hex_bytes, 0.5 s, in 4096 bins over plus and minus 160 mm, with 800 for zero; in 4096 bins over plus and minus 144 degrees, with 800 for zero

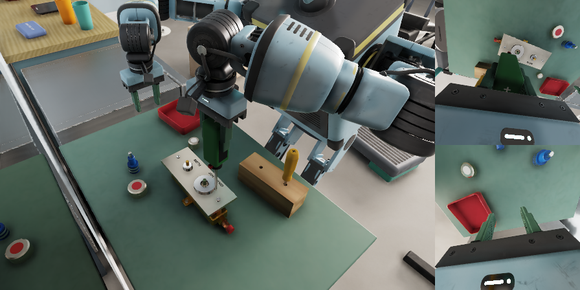R -206 519 720, -1 100 0, -79 0 -61, 54. L 4 391 426, 1 100 0, -70 1 71, 42. Base. Camera 1517, 1 69 72, 100 -2 0

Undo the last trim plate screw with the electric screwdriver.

80080080080080080082B763D97781800800800BA9800800800
